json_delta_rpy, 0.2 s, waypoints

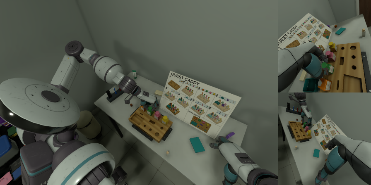R 453 -565 1065, 0 1 -100, 83 56 0, 119, tips 21 -14 152, 30 130 154, 6 130 155. L 589 -120 902, 1 1 -100, -60 80 0, 18, tips 23 -40 152, 34 -78 154, 8 -78 154. Camera 221 -454 1634, 45 50 -74, 63 -76 -13

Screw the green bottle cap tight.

{"right": {"position": {"x": -0.1, "y": -0.4, "z": -0.2}, "rotation": {"roll": -0.1, "pitch": 0.1, "yaw": 0.0}, "thumb": {"thumb_x": -0.1, "thumb_y": 0.1, "thumb_z": 0.0}, "index": {"index_x": 0.0, "index_y": -0.1, "index_z": 0.0}}, "left": {"position": {"x": 1.0, "y": 0.3, "z": 0.0}, "rotation": {"roll": -0.9, "pitch": 0.6, "yaw": -16.5}, "grip": 0.02, "thumb": {"thumb_x": 0.9, "thumb_y": -16.9, "thumb_z": -5.3}, "index": {"index_x": -1.3, "index_y": 7.5, "index_z": -2.7}, "middle": {"middle_x": -0.1, "middle_y": 7.8, "middle_z": -2.9}}}
